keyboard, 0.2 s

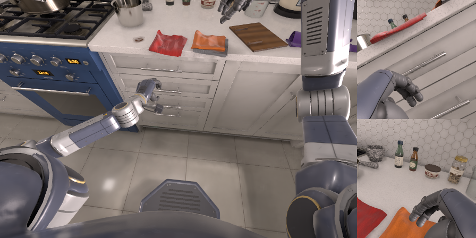R 142 179 507, -47 85 23, 10 -20 97, 30, tips 15 25 125, 24 70 126, 7 69 126, -10 41 66, -21 39 60. L -97 472 453, 26 81 52, -8 56 -83, 35, tips 15 -21 124, 24 -72 125, 7 -72 126, -10 -40 66, -21 -39 60. Base. Head 6 57. Camera 757, 0 84 54, 100 0 0

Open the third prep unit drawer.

L> a6 f43 w2 i3 q1 j2 x1
